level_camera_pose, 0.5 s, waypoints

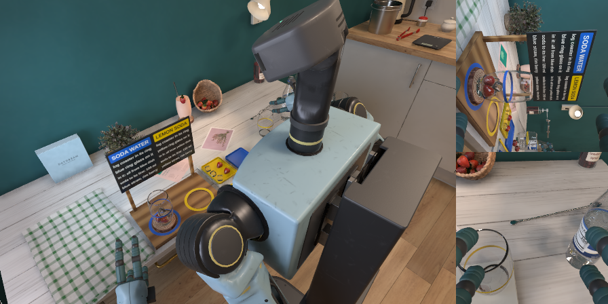R 218 638 1061, -39 50 78, 87 -9 49, 86, tips 19 -51 131, 19 51 131, -19 51 131, -19 -51 131. L -270 657 353, -29 7 96, 3 -100 8, 112, tips 19 66 131, 19 -66 131, -19 -66 131, -19 66 131. Base. Camera 823, -3 65 76, 100 4 0
R554659515461550578587491549086t500500500i500500500m500500500r500500500 L433664338471507596503400508112t500500500i500500500m500500500r500500500 B500500500

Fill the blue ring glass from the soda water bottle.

R573670537472537589595500530086m500501500
